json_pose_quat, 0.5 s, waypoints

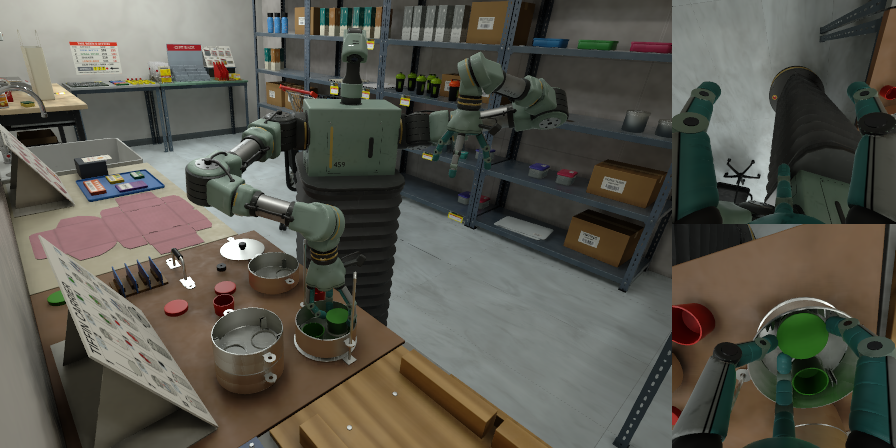R 497 -130 905, -3 9 -100, 97 -24 -5, 43, tips 0 -16 147, 51 29 148, -12 7 146. L 268 258 1186, 0 0 -100, 81 -58 0, 142, tips 0 82 147, 71 -41 147, -71 -41 147. Base. Camera 1242 -264 1499, -88 17 -43, 17 98 4
{"right": {"position": [0.497, -0.130, 0.905], "rotation": [0.044, -0.788, -0.614, -0.019], "gripper": 0.043, "thumb": [0.000, -0.016, 0.147], "index": [0.051, 0.029, 0.148], "middle": [-0.012, 0.007, 0.146]}, "left": {"position": [0.268, 0.258, 1.186], "rotation": [0.000, -0.890, -0.457, 0.001], "gripper": 0.142, "thumb": [0.000, 0.082, 0.147], "index": [0.071, -0.041, 0.147], "middle": [-0.071, -0.041, 0.147]}, "base": [0.000, 0.000, 0.000]}

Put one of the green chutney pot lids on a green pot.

{"right": {"rotation": [0.044, -0.788, -0.614, -0.017], "gripper": 0.054, "thumb": [0.000, -0.022, 0.146], "index": [0.057, 0.033, 0.147], "middle": [-0.015, 0.009, 0.146]}, "left": {"position": [0.267, 0.257, 1.186]}}
